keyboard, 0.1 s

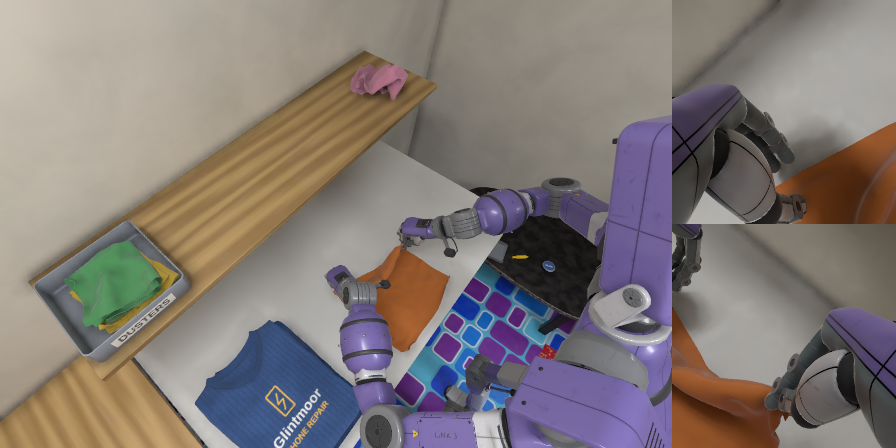R 215 947 553, -13 99 2, -87 -12 47, 0, tips 13 51 121, 21 45 124, 2 51 126, -13 47 121. L 26 1005 440, 4 100 5, 51 2 -86, 29, tips 15 -25 124, 21 -69 125, 4 -69 125, -13 -69 121. Base. Camera 1826, 0 83 56, 100 0 0

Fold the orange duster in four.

L> a1 f5 w1
